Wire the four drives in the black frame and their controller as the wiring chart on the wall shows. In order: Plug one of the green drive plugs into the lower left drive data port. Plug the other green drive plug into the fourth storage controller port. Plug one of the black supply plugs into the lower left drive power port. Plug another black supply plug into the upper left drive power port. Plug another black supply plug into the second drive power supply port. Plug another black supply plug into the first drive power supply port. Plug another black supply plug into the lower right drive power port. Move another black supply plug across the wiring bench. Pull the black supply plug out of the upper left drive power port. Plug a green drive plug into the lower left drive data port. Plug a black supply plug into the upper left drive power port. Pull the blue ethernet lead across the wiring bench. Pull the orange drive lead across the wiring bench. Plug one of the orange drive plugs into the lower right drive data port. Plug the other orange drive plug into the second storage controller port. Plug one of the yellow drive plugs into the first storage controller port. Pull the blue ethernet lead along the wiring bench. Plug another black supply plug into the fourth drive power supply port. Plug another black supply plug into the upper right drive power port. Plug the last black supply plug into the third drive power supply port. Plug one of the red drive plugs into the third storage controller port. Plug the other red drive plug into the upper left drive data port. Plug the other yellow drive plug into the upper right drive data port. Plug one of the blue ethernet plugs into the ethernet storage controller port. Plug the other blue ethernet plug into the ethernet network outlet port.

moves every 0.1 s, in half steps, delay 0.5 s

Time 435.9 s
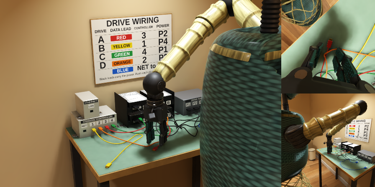C518 R508646556503600505413500549042e590519604

Re495498497
R500500500
hold
R500500500500500500497
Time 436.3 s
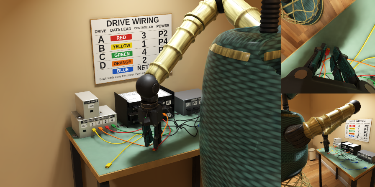C518 R504644548507599512412500548024e578515599

R500504500
R498508499
R498510499
R500512500e495512504
R500512500e495512504
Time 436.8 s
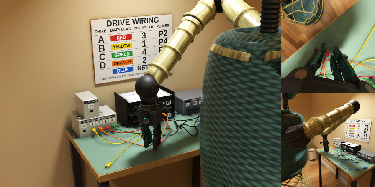C518 R503645547507599512412500548024e576515598

R500512500e494510501
R500510500e494508501
R500510500e494508501
R500510500e494506501
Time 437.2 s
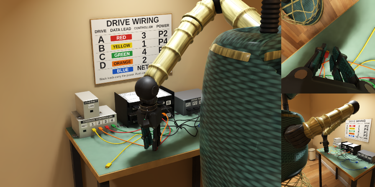C518 R503646547507599512412500548021e575515598

R500512500e494508501
R500510500e494508501
R501510498e496504499
Re497506501
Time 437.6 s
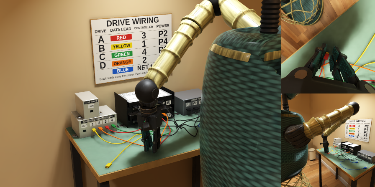C518 R503649547507599512412500548021e574517598

R500500500
hold
hold
hold
